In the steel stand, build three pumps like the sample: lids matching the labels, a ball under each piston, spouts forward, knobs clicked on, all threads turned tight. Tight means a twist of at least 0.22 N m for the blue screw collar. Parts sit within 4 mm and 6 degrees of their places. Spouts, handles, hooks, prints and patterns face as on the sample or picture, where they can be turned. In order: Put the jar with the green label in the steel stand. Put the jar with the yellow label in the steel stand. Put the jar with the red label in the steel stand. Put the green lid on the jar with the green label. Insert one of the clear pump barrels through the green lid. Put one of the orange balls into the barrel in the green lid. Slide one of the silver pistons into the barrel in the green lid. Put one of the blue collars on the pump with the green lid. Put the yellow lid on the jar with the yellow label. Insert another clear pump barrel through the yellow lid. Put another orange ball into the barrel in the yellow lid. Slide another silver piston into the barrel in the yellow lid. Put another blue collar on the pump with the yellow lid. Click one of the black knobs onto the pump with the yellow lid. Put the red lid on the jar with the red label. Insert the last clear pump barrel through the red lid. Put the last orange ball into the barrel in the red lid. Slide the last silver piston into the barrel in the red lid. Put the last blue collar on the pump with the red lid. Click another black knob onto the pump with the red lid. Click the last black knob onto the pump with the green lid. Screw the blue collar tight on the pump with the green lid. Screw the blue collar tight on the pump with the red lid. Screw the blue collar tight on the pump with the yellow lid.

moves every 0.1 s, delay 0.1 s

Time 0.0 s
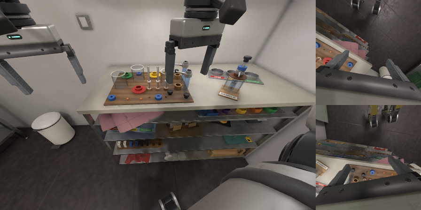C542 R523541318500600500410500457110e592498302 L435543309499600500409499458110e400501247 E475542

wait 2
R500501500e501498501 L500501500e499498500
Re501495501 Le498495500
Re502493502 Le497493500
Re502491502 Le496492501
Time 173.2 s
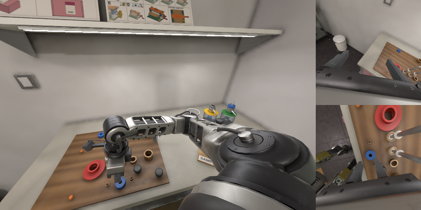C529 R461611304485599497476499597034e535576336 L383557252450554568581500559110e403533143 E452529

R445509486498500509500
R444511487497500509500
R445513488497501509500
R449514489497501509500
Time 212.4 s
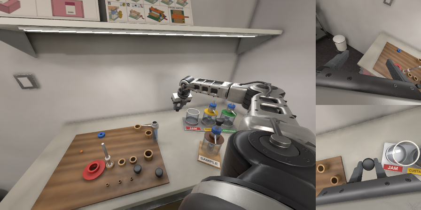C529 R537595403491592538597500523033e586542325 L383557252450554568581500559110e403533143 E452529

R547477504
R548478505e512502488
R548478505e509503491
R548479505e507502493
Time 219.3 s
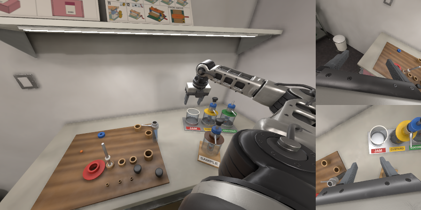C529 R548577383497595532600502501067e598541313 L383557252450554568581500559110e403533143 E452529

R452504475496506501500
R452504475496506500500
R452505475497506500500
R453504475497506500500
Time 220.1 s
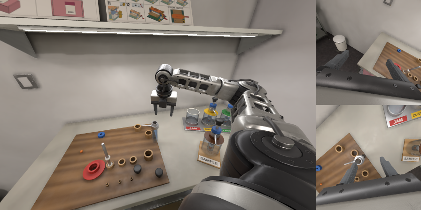C529 R506581361503597524598502482067e576542333 L383557252450554568581500559110e403533143 E452529

R452504475498506500500
R452505475498506500500
R453504475497506500500
R452504475
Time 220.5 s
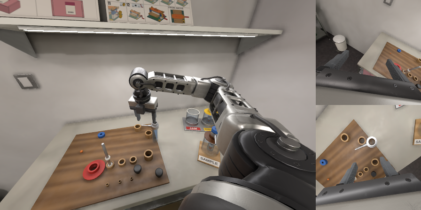C529 R485583350505598520596500473067e556541341 L383558252450554568581500559110e403534143 E452529

R452504475
R452504475500500500500e450497500
R452504475e450488497
R452503476e449490493
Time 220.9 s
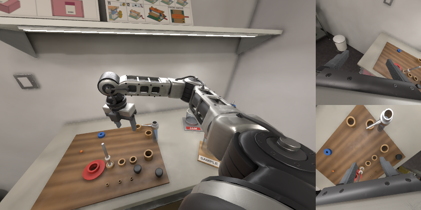C529 R464585339506598519596500471067e534541344 L383557252450554568581500559110e403533143 E452529

R452503476e451497490
R452504476e451501486
R454506476e454501483
R460512479
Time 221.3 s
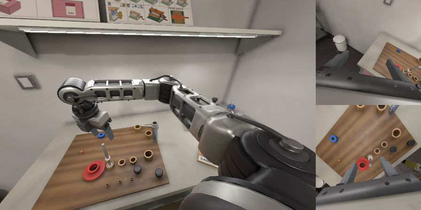C529 R443587328506598519596499471067e512539339 L383558252450554568581500559110e403533143 E452529

R467519483
R477535488
R485547493
R491551496
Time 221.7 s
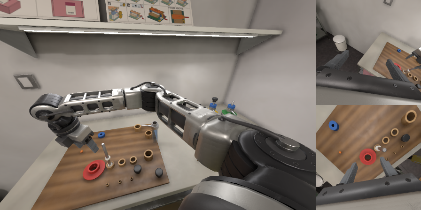C528 R431598322506598519596499471067e497543332 L383558252450554568581500559110e403534143 E452529

R495548498
R498540499
R499531499
R500517499
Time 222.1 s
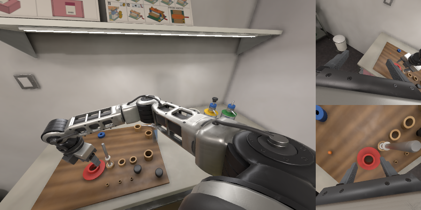C529 R429617321506598519596500471067e494553330 L383558252450554568581500559110e403534143 E452529

hold
hold
hold
hold
R500508501
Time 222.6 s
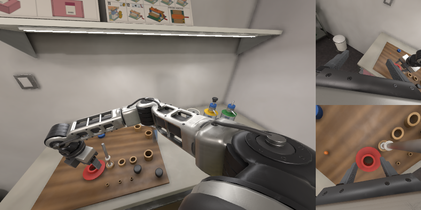C529 R429620321506598519596500472067e494555329 L383558252450554568581500559110e403534143 E452529

R499515501
R500517500
R500514500
R500508501
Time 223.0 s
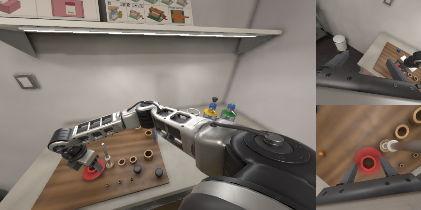C529 R429626321506598519596500472067e494558328 L383558252450554568581500559110e403534143 E452529

hold
R500500500
R500500500500500500460
R500500500500500500460
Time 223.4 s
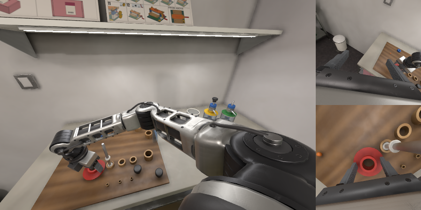C529 R429627321506598519596500472067e494559328 L383558252450554568581500559110e403534143 E452529

R500500500500500500460
R500500500500500500490
R500500500500500500490
R500500500500500500490
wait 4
R500486500
R500470500
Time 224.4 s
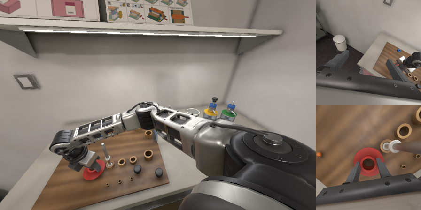C529 R429627321506598519596500472046e494559328 L383558252450554568581500559110e403534143 E452529

R500456500
R501448500
R502444501
R502445502
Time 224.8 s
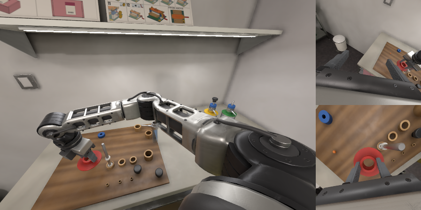C529 R429607321505598519596500472046e495551330 L383558252450554568581500559110e403534143 E452529

R504445503
R506446504e504468502
R509448506e508461502
R512452508e513460502
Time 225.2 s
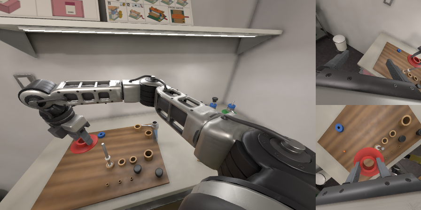C529 R431583323506598519596500472046e497538332 L383557252450554568581500559110e403533143 E452529

R518466512e518471505
R525484516
R534498523
R541504528
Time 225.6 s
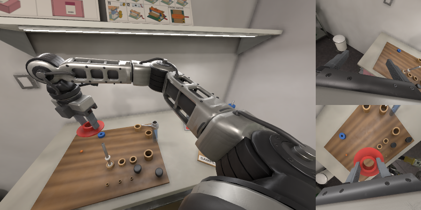C529 R440571329505598519596500472046e505526334 L383557252450554568581500559110e403534143 E452529

R545507530
R545507530
R545507530
R546507530
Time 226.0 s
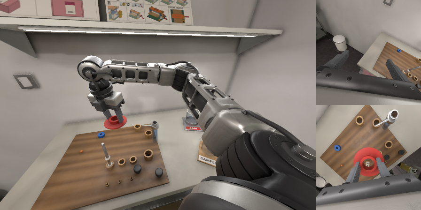C529 R459573342505598519596500472046e525529342 L383557252451554568581500559110e403534143 E452529

R546508530
R545508530
R545507530
R545506530e542506493
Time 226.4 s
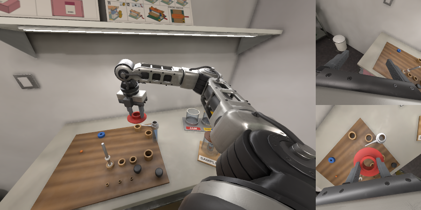C529 R479577355506598519596500472046e545533343 L383557252451554568581500559110e403534143 E452529

R545506530e541504490
R546507530
R546507530
R545507531
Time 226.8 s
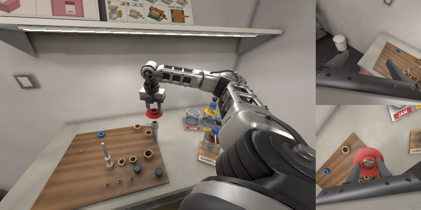C529 R500580368505598519596500472046e563536339 L383557252450554568581500559110e403534143 E452529

R545507530
R545507530
R546507530
R546506531
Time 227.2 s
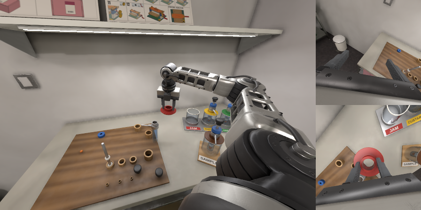C529 R519583381506598518596500472046e575539333 L383557252450554568581500559110e403534143 E452529

R545506530
R545507530
R545507530
R546507530
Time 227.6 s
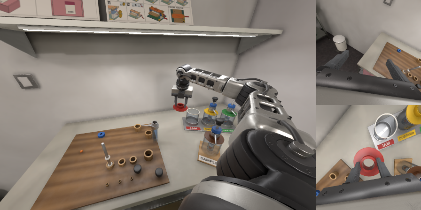C529 R539586394506598518596500472046e581541329 L383557252450554568581500559110e403534143 E452529

R546507530
R544508530
R538514527
R531521521
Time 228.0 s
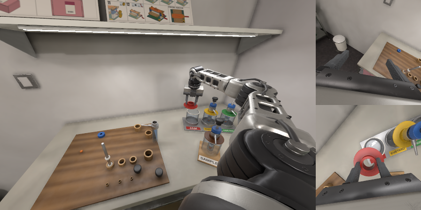C529 R559590407505598518596500471046e581541329 L383557252450554568581500559110e403534143 E452529

R518523512
R506520505
R500512501
hold
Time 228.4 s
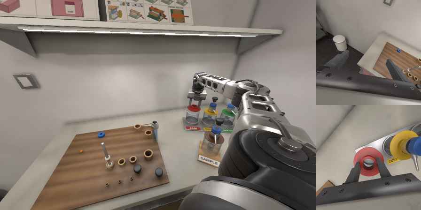C529 R566599412506598519596500472046e579542331 L383557252450554568581500559110e403534143 E452529

R500500500
hold
hold
R499503500
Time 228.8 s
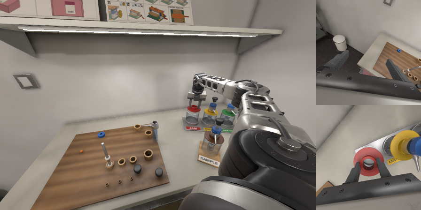C529 R566599412506598519596500472046e579542331 L383557252450554568581500559110e403533143 E452529

R499506500
R500507500
R500507499
R500508499
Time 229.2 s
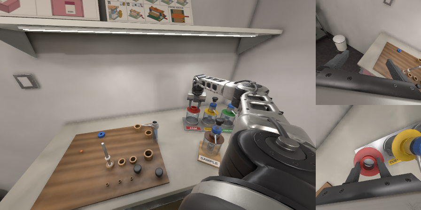C529 R566602412506598519596500472046e579543331 L383557252450554568581500559110e403533143 E452529

R500509500
R500511500
R500515501
R500519501
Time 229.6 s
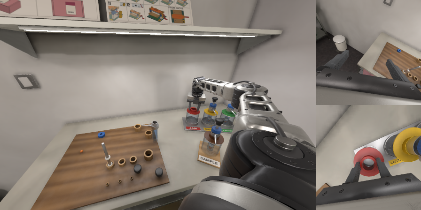C528 R566604412506598519596500471046e579543332 L383557252450554568581500559110e403534143 E452529

R501524501
R501523501
hold
hold
R500516501499500500500
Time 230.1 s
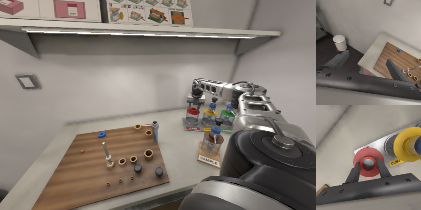C528 R566605413506598521596500471046e578544333 L383558252451554568581499559110e403534144 E452529

R500510501
R500505501
R500500500500500500500
R500496500
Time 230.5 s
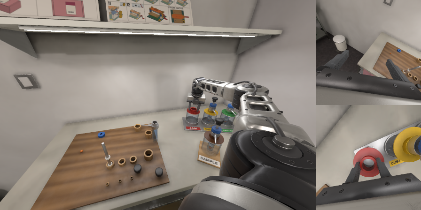C528 R566605412506598521596500471046e579543331 L383557252450554568581500559110e403534143 E452529

R500493500
hold
hold
hold
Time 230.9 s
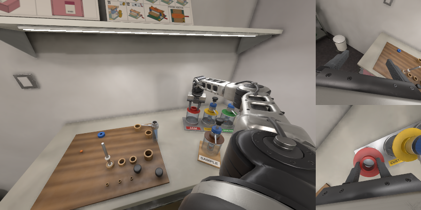C529 R566603412506598521596500471046e580543331 L383557252450554568581500559110e403533143 E452529

R501502501
R502505501
R501507500
R500506500
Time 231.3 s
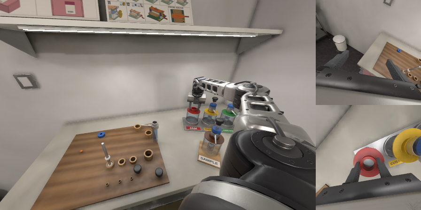C529 R567605412506598521596500471046e579543331 L383557252450554568581500559110e403533143 E452529

R500503500
R500501500
hold
hold
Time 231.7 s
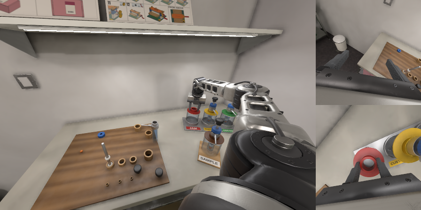C529 R567605412506598521596500471046e579543331 L383557252450554568581500559110e403533143 E452529

R500501500500500500517
hold
hold
hold
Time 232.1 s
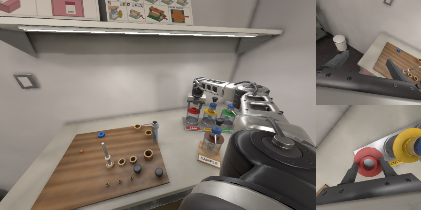C528 R566605412506598521596500471063e579543331 L383557252450554568581500559110e403533143 E452529

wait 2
R500492500
R499483499
R493480495501502500500
R485484489502504498489
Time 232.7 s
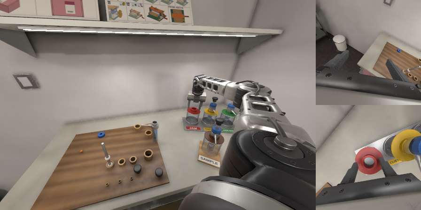C529 R566601412506598521596500471063e580543330 L383557252450554568581500559110e403533143 E452529

R473487481503507497500
R464488475503508497500
R459489472504509497500
R458490471504509497500
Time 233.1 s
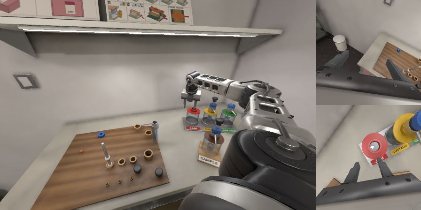C529 R553594403513596525592498461052e583542328 L383557252450554568581500559110e403533143 E452529

R458491471504509497500
R458492472504509497500
R459492472504509497500e484497512
R459492471504509497500e479494514 Le501498500
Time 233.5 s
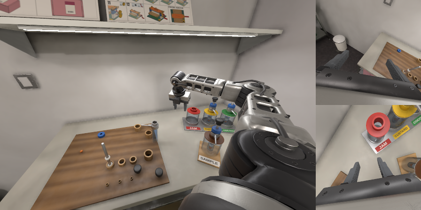C529 R535590390521593529586497449052e581542329 L383557252450554568581500559110e403534143 E452529

R458493471505509497500
R458493471505509497500
R458495471504509497500
R458497472505509497500
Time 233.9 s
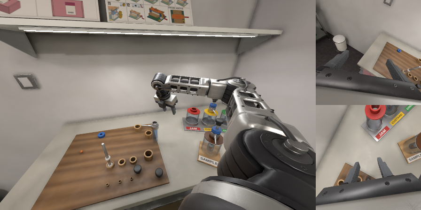C529 R517587378530590533578497438052e571541336 L383558252450554568581500559110e403533143 E452529

R461501473505508498500e462496513
R466504476505507498500
R476507484504506499500
R486511491502504499500
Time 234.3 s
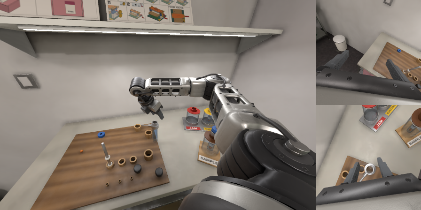C529 R501587367537586536570500429052e554539342 L383557252450554568581500559110e403533143 E452529

R495509496
R499503499
hold
hold
hold
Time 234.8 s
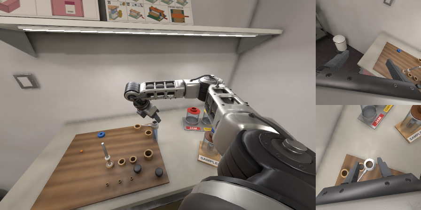C529 R498590365538585536569500427052e550540343 L383557252450554568581500559110e403533143 E452529

R500507500
R500515500
R500517500
R499513500
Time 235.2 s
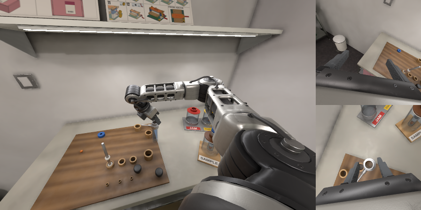C529 R499594365538585536569500427052e549541343 L383557252450554568581500559110e403533143 E452529

R499507500
R500502500
hold
R500500500500500500460
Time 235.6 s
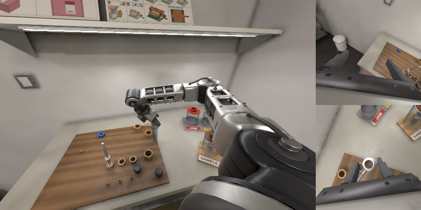C529 R498597365538585536569500427052e549542343 L383557252450554568581500559110e403533143 E452529

R500500500500500500460
R500500500500500500463
hold
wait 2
R501492500500499500500
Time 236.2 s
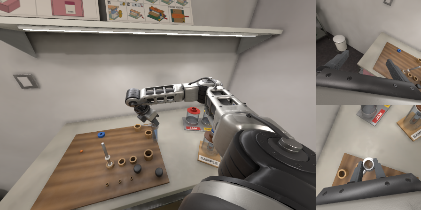C529 R498597365538585536569500427030e549542343 L383557252450554568581500559110e403533143 E452529

R503484502500497500500
R511480508500492500500
R519480514500487500500
R524480519500484500500
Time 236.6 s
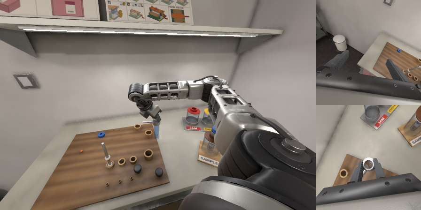C529 R502590367535585539575500434030e553540342 L383557252450554568581500559110e403533143 E452529

R527481520500482500500
R528481521501482500500
R528481521501482500500
R528482520500481500500
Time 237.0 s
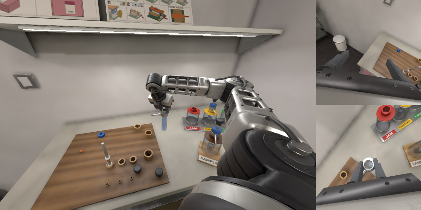C529 R513582376523585547589501455030e569540337 L383557252450554568581500559110e403533143 E452529

R528482520500481500500
R528483520500482499500
R528482521500482499500
R528483521500481500500
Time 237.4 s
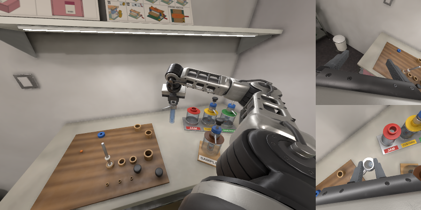C529 R524575384511585551598500478030e583541328 L383557252450554568581500559110e403533143 E452529

R528483520501481500500
R528483519501481500500
R528483519500481500500
R528484520500482500500
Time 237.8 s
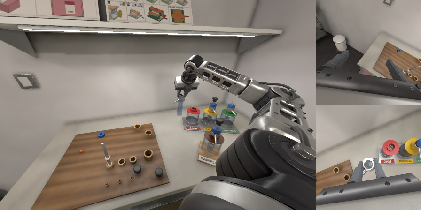C529 R538567394494585552600501510030e591543320 L383557252450554568581500559110e403533143 E452529

R529485520501482499500
R529486520501481499500
R529487520500481500500
R530489520500481500500
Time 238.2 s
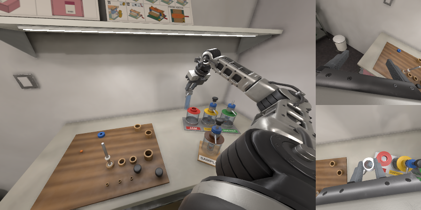C529 R551560403480585549593501537030e593543318 L383557252450554568581500559110e403533143 E452529

R530493520501482499500
R528501518501483499500
R523508515501485500500
R514514509500489500500
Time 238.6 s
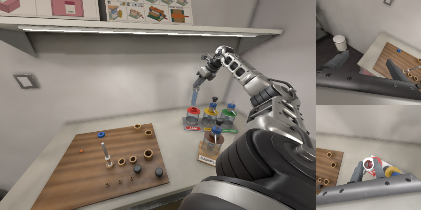C529 R563559411468585542580501560030e590542322 L383557252450554568581500559110e403533143 E452529

R506515503500493499500
R501510500
hold
hold
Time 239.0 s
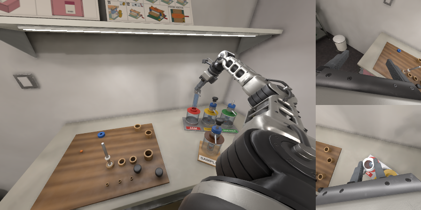C529 R566564412465585539575500567030e589542323 L383557252450554568581500559110e403533143 E452529

hold
R500506500
R500512500499499500500
R500513500
R500510500
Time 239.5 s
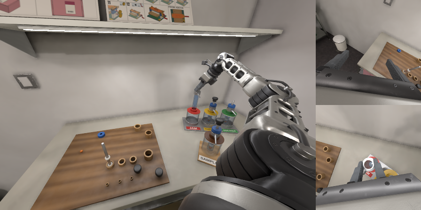C529 R566567412465585538574500567030e589542323 L383557252450554568581500559110e403533143 E452529

R500505500
R500501499
hold
hold
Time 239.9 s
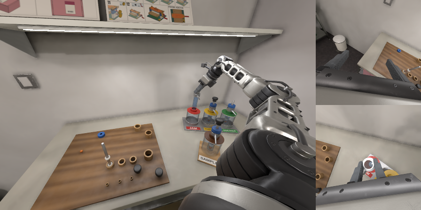C529 R565570412465586538574501567030e590542322 L383557252450554568581500559110e403533143 E452529

R500511500
R500524500
R501534500
R500538500
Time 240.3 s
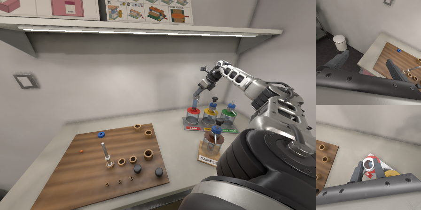C529 R565577412465585538574501567030e591542321 L383557252450554568581500559110e403533143 E452529

R500537500
R500531500
R500522499
R500514499
